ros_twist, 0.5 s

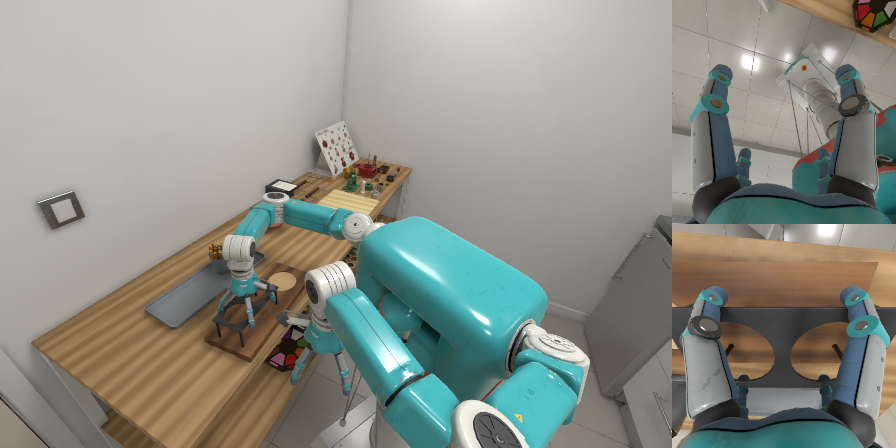R 400 -348 943, 0 0 -100, 98 -22 0, 126, tips 0 -76 120, 76 0 120, 0 75 120, -75 0 120. L 355 -6 1067, 0 0 -100, 0 -100 0, 126, tips 0 73 123, 73 0 123, 0 -73 123, -73 0 123. Base. Camera 582 296 1638, -52 -67 -53, -81 58 6

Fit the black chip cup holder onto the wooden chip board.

right_twist: {linear: {x: -0.001, y: 0.000, z: -0.014}, angular: {x: 0.00, y: 0.00, z: 0.00}}
right_gripper: {position: 0.122}
right_thumb: {thumb_x: 0.000, thumb_y: 0.000, thumb_z: 0.000}
right_index: {index_x: 0.000, index_y: 0.000, index_z: 0.000}
right_middle: {middle_x: 0.000, middle_y: 0.000, middle_z: 0.000}
right_ring: {ring_x: 0.000, ring_y: 0.000, ring_z: 0.000}
left_twist: {linear: {x: 0.000, y: 0.000, z: 0.000}, angular: {x: 0.00, y: 0.00, z: 0.00}}
left_gripper: {position: 0.126}
left_thumb: {thumb_x: 0.000, thumb_y: 0.000, thumb_z: 0.000}
left_index: {index_x: 0.000, index_y: 0.000, index_z: 0.000}
left_middle: {middle_x: 0.000, middle_y: 0.000, middle_z: 0.000}
left_ring: {ring_x: 0.000, ring_y: 0.000, ring_z: 0.000}
cmd_vel: {linear: {x: 0.000, y: 0.000}, angular: {z: 0.000}}
